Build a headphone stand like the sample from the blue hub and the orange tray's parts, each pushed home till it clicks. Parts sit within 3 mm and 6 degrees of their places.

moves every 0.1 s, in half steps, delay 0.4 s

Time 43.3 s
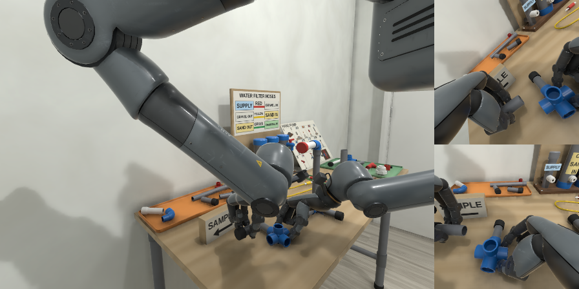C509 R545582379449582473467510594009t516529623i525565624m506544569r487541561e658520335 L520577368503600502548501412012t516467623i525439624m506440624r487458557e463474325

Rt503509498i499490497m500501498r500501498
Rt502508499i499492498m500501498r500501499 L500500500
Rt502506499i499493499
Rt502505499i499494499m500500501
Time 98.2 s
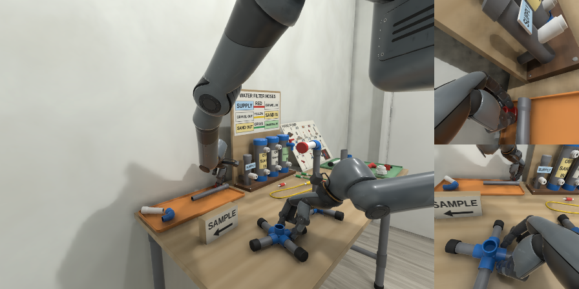C509 R546581378454587481476509597011t517526623i525564625m506544570r487541562e657521333 L502580475481597516472510405010t517467623i524445624m506436624r487459559e502488371

L501480497
Rt501507499i499494498m500501498r500501499 L500486500
Rt501506499 L500492500
hold
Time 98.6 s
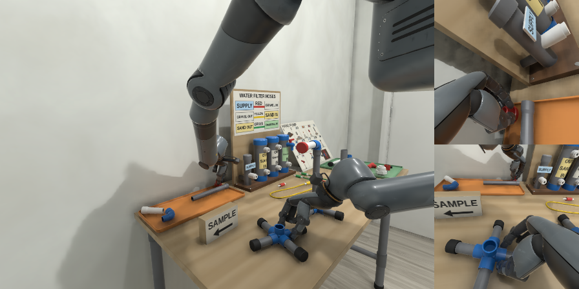C509 R546581378454587481476509597011t516527623i525564625m506544566r487541558e657521333 L502576475481597516472510405010t517467623i524445624m506436624r487458557e498482371

Rm500500501
Rt501508499
Ri499493498 L502496496
Rm500500499 L503482493502502499500
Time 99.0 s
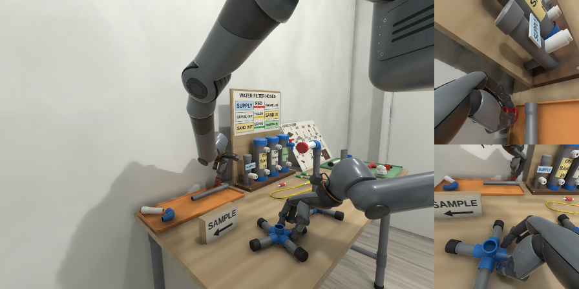C509 R546581378454587480476509597011t516526623i525564625m506545564r487542558e657521333 L502574475481597516472510405010t517467623i524445624m506436624r487458556e496480372

Rt502507499i500494499m500500499 L504462488503504498500
Rt502505499i500495499m500499500 L507438475504506495500
Rt501504499i499496499m500499502r500500501 L512420458507508493500r500499500
Rt501503499i500497499m500499503r500499502 L513412438510514490500t501488497m500508497
Ri500498499m500500504r500499503 L515414424512518486500t501487496i500505499m500509497
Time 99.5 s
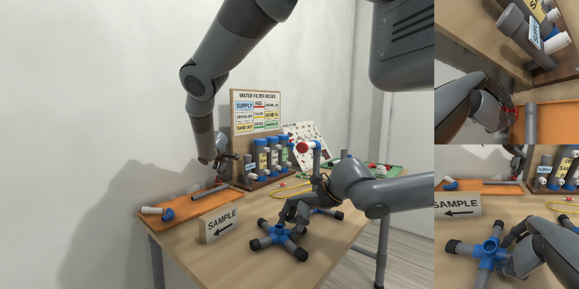C509 R546581378454587480476509597011t516527624i525564625m506545565r487542558e657521333 L502571474482597517471511405010t517467623i524445624m506436624r487458556e492475371

Rt501502500i500498500m500500504r500499503 L518426417514518485500t501486495i500505498
Rt501504499i500496499r500499503 L517440415514518485500m500509496
Rt501506499i500494499m500500501r500500501 L515452419514518488500t501486496
Rt501505499i500495499m500500499 L511462424512518489500
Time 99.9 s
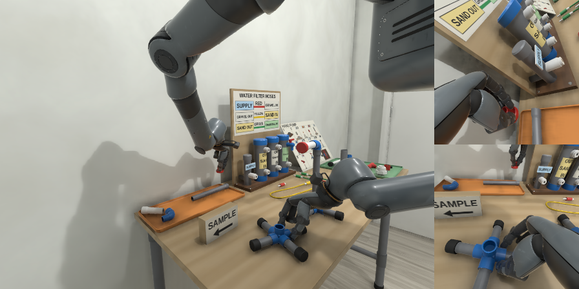C509 R546581379454587480476509597011t517526624i525564625m506544567r487542559e657521333 L505554463489596524465519408009t517467623i524445624m506437624r486457556e474463357

Ri500496499 L510468427512518489500
Rt501504499 L510470423511518492500
Rt501503499i500497499 L509474415511516492500
Rt500502500m500500501r500500501 L509478411513518491500
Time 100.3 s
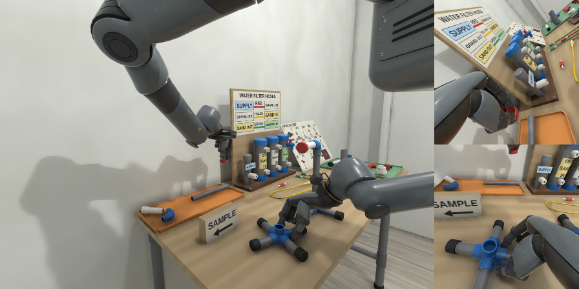C509 R546581378454587480476509597011t517526623i525564625m506544570r487541562e657521333 L509541446502594535456532416009t517467623i524446624m506437624r486457556e463467334

Rt500503500m500500502 L502484398513520494500e520548379
Rt501506499i500495499m500500501 L498492385510522498500e527532371
Rm500500499r500500499 L488510381503518505500e528508383
Rt501505499i500496499 L479526383498514511500
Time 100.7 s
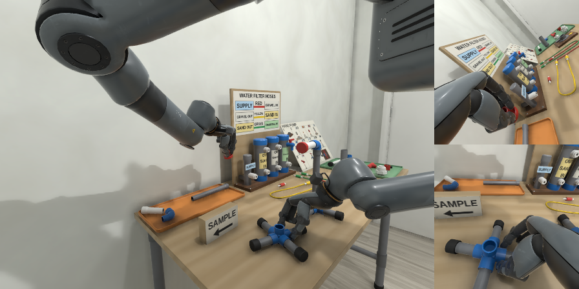C509 R546581378454587480476509597011t517526623i525564625m506544569r487541561e657521333 L512534429513590542448542426009t517467623i524446624m506437624r486457556e462475311

Rt501504499 L471542388493510515500
Rt501503499i500497499 L465554393490506517500
Rt501502500m500500501r500500501 L458560398486502519500e525472431
Rm500500502 L455564400485498520500
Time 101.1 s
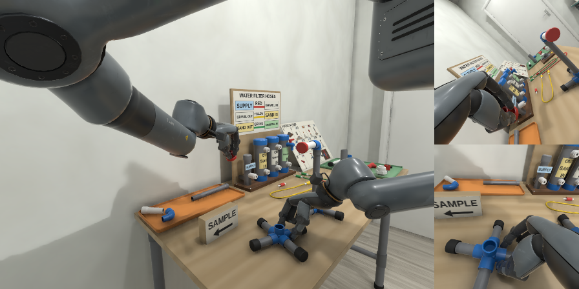C509 R546581378454587480476509597011t517527623i525564625m506544569r487541562e657521333 L511534405518587545437546437009t517467623i524446624m506437624r486457556e467478286

Rt501506499i500495499m500500501 L458572405485498517500i500503499m500510496
Rt501507498i500494498m500500498r500500499 L461580413486498515500t501488496i500502500m500509497
Rr500500498 L465586425488498514500t500489497i500501500m500508497
Rt500505499i499495499 L470588436488498511500
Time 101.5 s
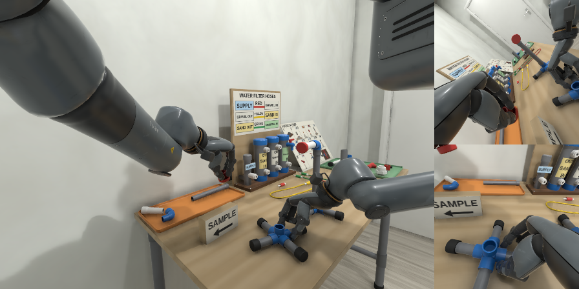C509 R546581378454587480476509597012t517526624i525564625m506544569r487541561e657521333 L503545382508592538430532437009t517467623i524446624m506437624r486457556e473472270

Rt501507499i500494499 L480580453491498508500t500488496i500503499m500509496
Rt501511498i499490497m500501499r500501499 L488568469t501486496i500504499m500510496
Ri499489497m500501498r500501498 L494546485497500502500t501485495
Rt501508498i499492498m500500497r500501498 L498526494t501488496i500502499m500509496
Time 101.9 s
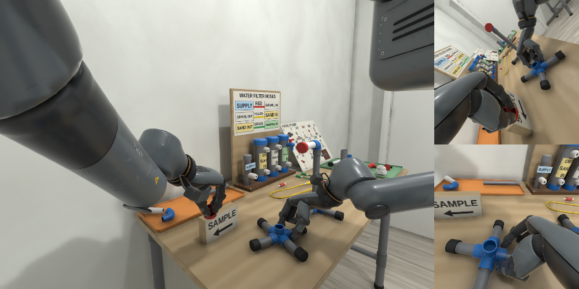C509 R546581378454587481476509597011t517526623i525564625m506544568r487541561e657521333 L494562364497595530428519433009t517467623i524445624m506437624r486457556e478474263

Rt501506499i499494499m500500498 L499510498t501486496i500503499m500510496
Rt501504499i500495499 L500504500t501490497i500501500m500508497
Rt501504499i500497499m500500502r500499501
Rt501503499m500500503r500499502
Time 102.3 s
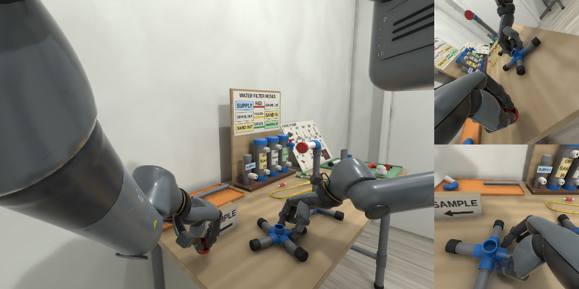C509 R546581378454587481476509597010t516527623i525564625m506545566r487542559e657521333 L492575358494596527428515433009t517467623i524446624m506437624r486457556e481479263

Ri500498499m500500504r500499503 Li500502499
Rt501502500m500500504r500499503 L500504500
Rt501504499i500496499r500500503 L500508500
Rt501508499i499492498m500499500r500500501 L500514500
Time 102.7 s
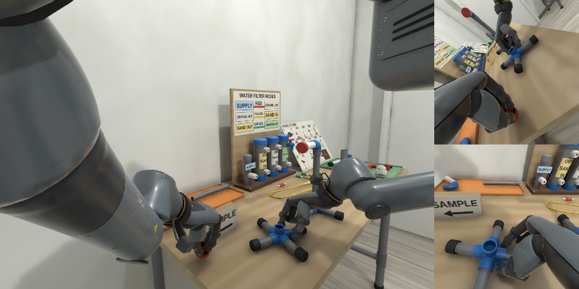C509 R546581378454587481476509597011t516526623i525564625m506544567r487542559e657521333 L492576358494596527428514432009t517467624i524445625m506437624r486457556e481480263

Rt501510498i499491498m500500497r500501498 L500518500
L500518500
Rt501508498i499493498m500500497r500500497 L500516500
Rt501506499i499495498m500500497r500501498 L500512500
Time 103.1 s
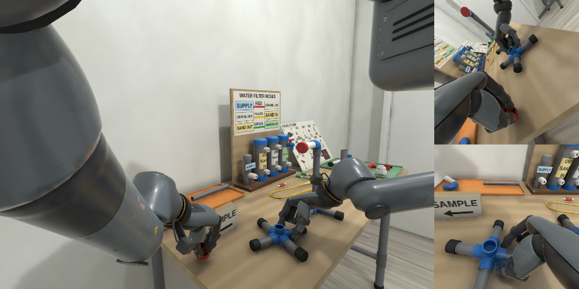C509 R546581378454587481476509597011t517526623i525564625m506544570r487541562e657521333 L492578358494596527428514432009t517467624i524446624m506437624r486457556e482481264

Rt501504499i500496499m500500499r500500499
Rt501503499i500496499m500500501r500500501 Lt501488496m500510496
Ri500497499m500500503r500499502 L499508498t501486495i500503499m500510495
Rt501503500m500500503r500499503 Lt502485495m500511495
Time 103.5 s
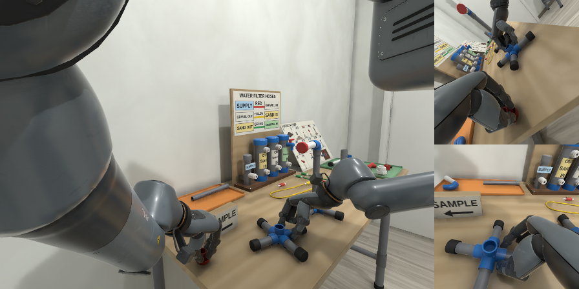C509 R546581378454587481476509597011t516527623i525564625m506544566r487542559e657521333 L492581359494596527428514432009t517467623i524446624m506436624r486457556e482483264

Rt501505500i500495499
Rt501509499i499491498r500500501 Lt501489497i500502499m500508497
Rt501511497i499489497m500500498r500501498 Lt500496499i500501500m500503499
Rt501508498i499492498m500500497 L499506498t500501500i500499500m500499500
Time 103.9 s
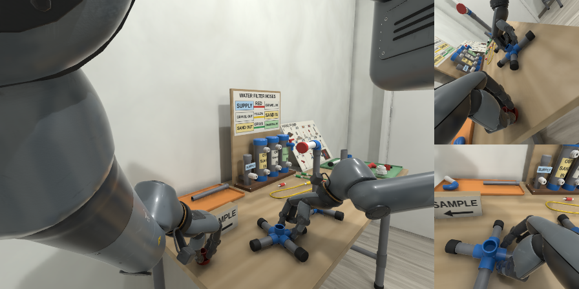C509 R546581378454587481476509597011t517526623i525564625m506544568r487541560e657521333 L492581359494596527428514432009t516467623i524446624m506436624r486457556e482483264

Rt501506498i499494498r500501497 Lt500502500i500498500m500499500
Rt501504499i499495499r500500499 Lt500502500i500497500m500499500
Rt501503499i500496499m500500501r500500501 Lt500503500i500497500m500498499
Rt501503500i500497500m500500502r500499502 Lt501506500i501491500m500495499r500501502
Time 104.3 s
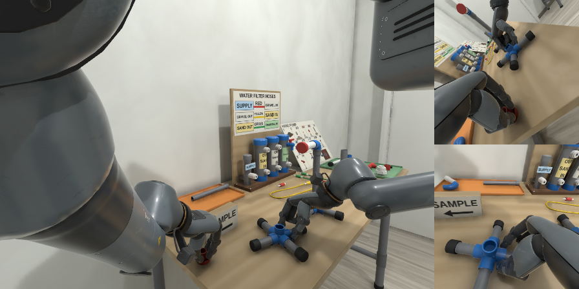C509 R546581378454587481476509597010t516527623i525564625m506544568r487542560e657521333 L492581359494596527428514432010t516467623i524446624m506435624r486457556e482484264

Rt501503500i500498500m500500503r500499503 Lt501512500i502481501m500490500r500501505
Rt501502500i500498499m500500503r500499503 Li502480500m500492500r500501505
Rm500500503 Lt500505500i501489500m500497500r500501505
Rr500500502 Lt500500501i500499500m500502500r500501505
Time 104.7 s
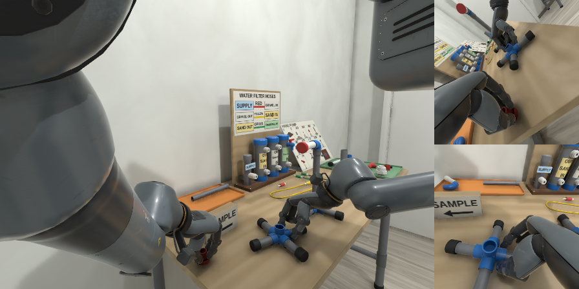C509 R546581378454587481476509597011t516526623i525564625m506544567r487542559e657521333 L492581358494596527428514432014t516469623i524444623m506433624r486457556e483484264

Rm500500502r500500502 L500498500i500503501m500504501r500501504
Rt501504499i500496499 L500496500t500499500r500501503
Rt501506499i500494499m500500499r500500499
Rt501507499m500500497r500501498 L500498500i500501500r500500501
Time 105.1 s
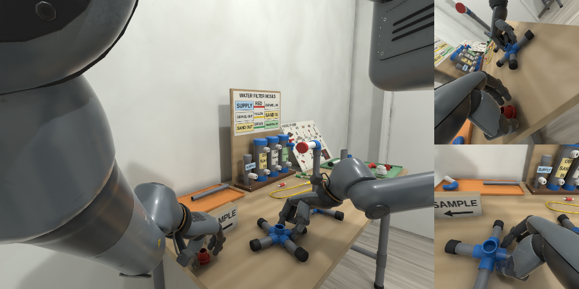C509 R546581378454587481476509597012t517526624i525564625m506544570r487541562e657521333 L492582358494596527428514432038t517479623i526425624m506425624r487459562e483484264

Rr500500497 L500496500
Rt501505499m500500497r500501497 L502492499
Rt501504499i500496499m500500499r500500499 L502482496
Rt501503499i500497499 L502466496500498500500
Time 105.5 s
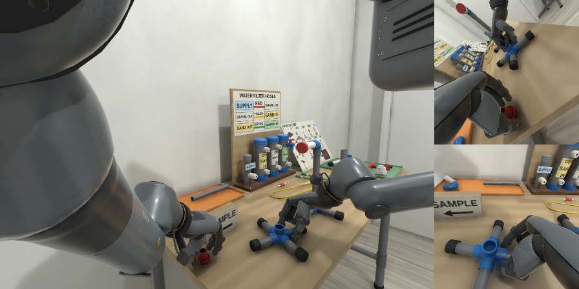C509 R546581378454587481476509597011t517526624i525564625m506544571r487541563e657521333 L492581358494596527428514432034t517478624i526428625m506429625r487460566e482483264

Ri500498499m500500502r500499502 L500446507500492500500
Rt501502500 L503430525501486497500
Rm500500503r500500502 L503422549498478494500
Rt501506499i500494499m500500501 L501424572497470492500
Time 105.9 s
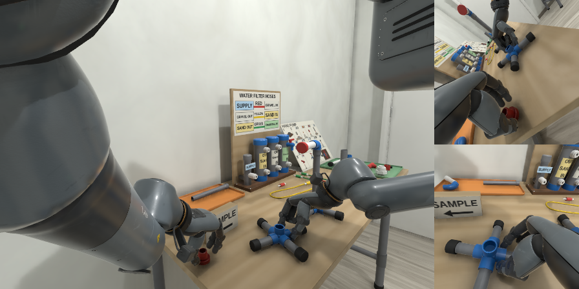C509 R546581378454587481476509597011t517526624i525564625m506544568r487541560e657521333 L492578358494596527428514432033t517478623i526428625m506429625r487460566e482480263

Rt501508498i500492498m500500498r500501499 L500434595496462491500
Rm500500497r500501498 L500446609495456489500
Rt501505499i500495499m500500497r500500497 L503458620495452489500
Rt501504499i500496499r500500499 L504468621498450490500
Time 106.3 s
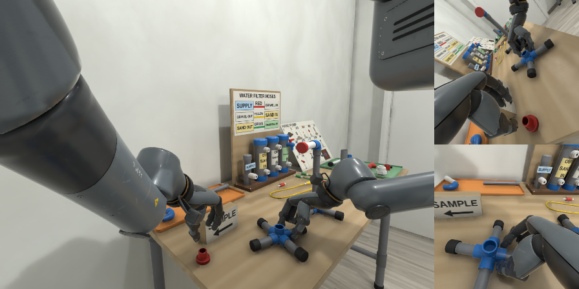C509 R546581378454587481476509597012t517526624i525565625m506544570r487541562e657521333 L492563365493597525438515423033t517478623i526428625m506429625r487460566e473468267

Rt501503499i500497499m500500501e502500499 L497478612497454492500e477480618
Rr500500502 L492484601497458492500e492516583
Rt500503500i500498500m500500503 L492492601496456491500e500564556
Rt500507499i499495499 L496500610495452489500e510602556
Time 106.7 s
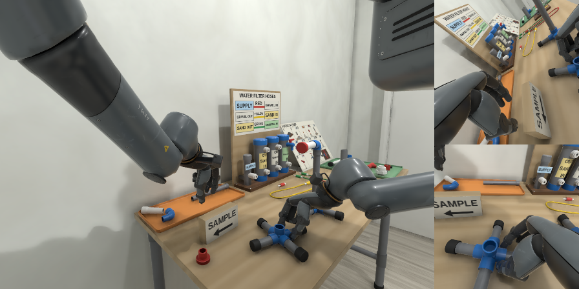C509 R546581378454587481476509597011t517526623i525564625m506544567r487541560e657521333 L493552389494598518468515406033t517478623i526428625m506429625r487460566e460455296

Rt501511498i499490497m500500499r500500499 L502510618493450490500e521610576
Rt501508498i499492497m500500497r500500497 L503518624493450490500
Rt501506499i499494498 L503528624495450489500
Rt501504499i499496499 L502542615495454489500
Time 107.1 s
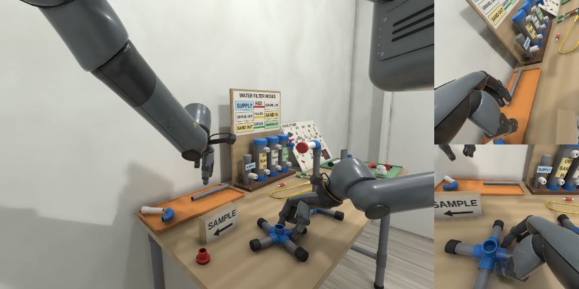C509 R546581378454587481476509597012t517526623i525565625m506544569r487541561e657521333 L491549412496599513503513401033t517478623i526428625m506429625r487460566e460465312

Rt501505499r500500501 L503554603496458491500
L506560589498464494500
L508560568498474497500
Rt501504499i500496499m500500501 L506546544499484498500
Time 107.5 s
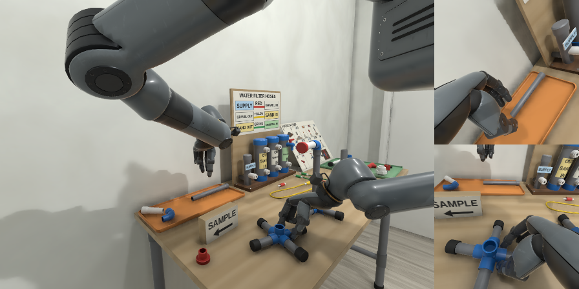C509 R546581378454587481476509597011t516526623i525564625m506544567r487541559e657521333 L491554438501600506541505409033t517478623i526428625m506429625r487460566e470487332

Rr500500501 L504530524501490497500
Ri500497499m500500502r500500502 L504514509
Rt501505499i500496499
Rt501507499i499494499r500499500
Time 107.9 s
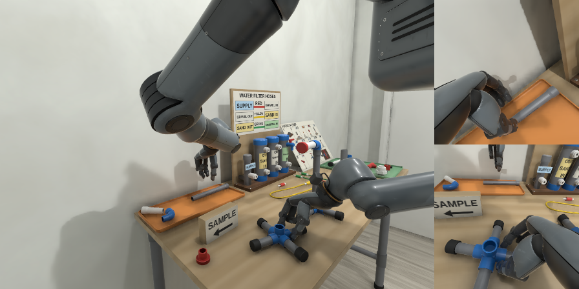C509 R546581378454587481476509597011t516526623i525564625m506544567r487541560e657521333 L492566455504600503562500421033t517478623i526428625m506429625r487460566e485497348

Rt501509498i499492498m500500498r500500498
Rm500500497
Rt501505499i500495498r500501498
Rt501504499i500496499 L503506501
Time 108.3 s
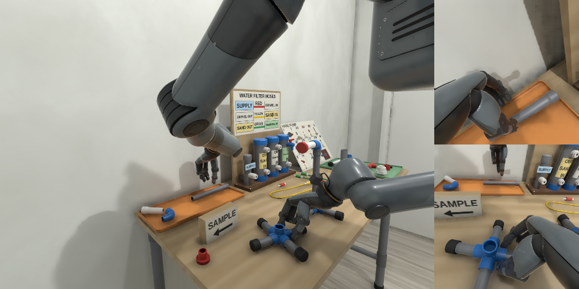C509 R546581378454587481476509597011t517526623i525564625m506544569r487541561e657521333 L492568457505600504564500423033t517478623i526428625m506429625r487460566e487498349

Rt501503500i500497500m500500501r500500501 L502514503
Rt501505499i500495499m500500502 L502526503
L503534505e515506511
Rt501504500i500496499 L503538505e519506514
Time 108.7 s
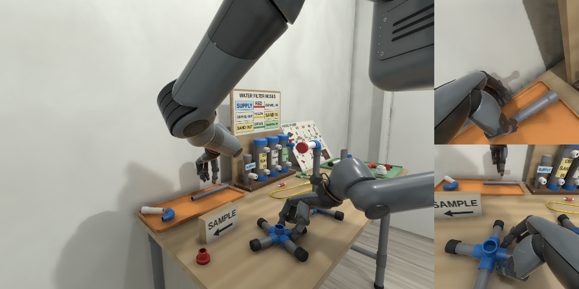C509 R546581378454587481476509597011t516526623i525564625m506544566r487542559e657521333 L492569457505600504564500423033t517478623i526428625m506429625r487460566e487498349

Ri500497499m500500501r500500501 L502536503e521510512
Rt501503499i500498499m500500502r500499502 L503534501e520510508
Rt501503499 L503526501e516508509
Rm500500502r500499502 L500516500499498503500
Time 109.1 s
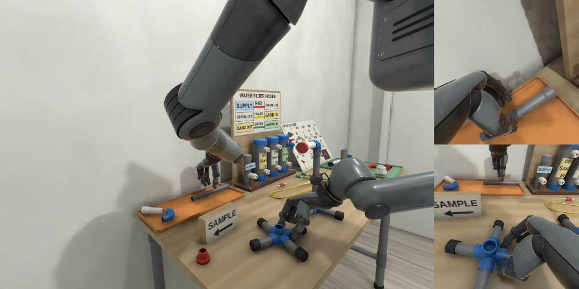C509 R546581378454587481476509597011t517526623i525564625m506544568r487542560e657521333 L493576458505600504564500423033t517478623i526428625m506429625r487460566e491499351

Ri500496499m500500502r500500502 L500510500
Rt501507498i500493498m500500501r500500501 L500504500500500500500
Rt501510498i499491498m500500497r500501498
Ri499490497 Lm500499500
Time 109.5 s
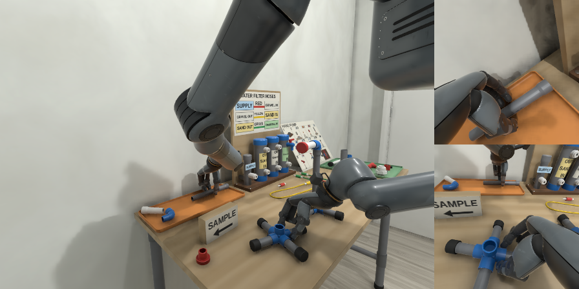C509 R546581378454587481476509597011t517526623i525565625m506544570r487540562e657521333 L493582458504600504564500423033t517478623i526428625m506429625r487460566e494501353

Rt501510498r500500497
Rt501507499i499493498m500500497r500500497 Lt500498500i500502500m500502500
Rt501506499i499494499 L500502500t500496500i500505500m500505500
Rt501505499i500495499m500501498r500501499 Lt500496500
